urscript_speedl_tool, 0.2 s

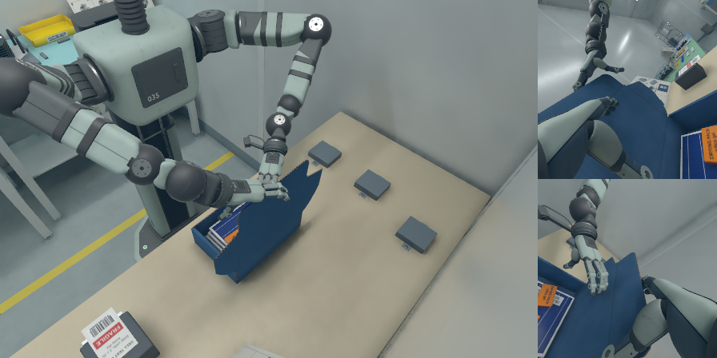R -22 623 445, 16 98 6, 91 -18 37, 81, tips 13 -31 89, 18 110 89, 3 111 91, -11 111 88. L 1 727 554, -7 82 -57, 11 57 81, 81, tips 13 31 89, 18 -110 90, 3 -110 91, -11 -110 88. Base. Camera 1710, 1 76 65, 100 -2 0

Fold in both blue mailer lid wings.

speedl(in_tool([0.066, -0.037, -0.012, 0.00, 0.00, 0.00]), a=5) # right
rq_move(0) # right
set_thumb([0.000, 0.000, 0.000]) # right
set_index([0.000, 0.000, 0.000]) # right
set_middle([0.000, 0.000, 0.000]) # right
set_ring([0.000, 0.000, 0.000]) # right
speedl(in_tool([0.001, -0.006, 0.002, 0.00, 0.00, 0.00]), a=5) # left
rq_move(0) # left
set_thumb([0.000, 0.000, 0.000]) # left
set_index([0.000, 0.000, 0.000]) # left
set_middle([0.000, 0.000, 0.000]) # left
set_ring([0.000, 0.000, 0.000]) # left
set_base([0.000, 0.000, 0.00])
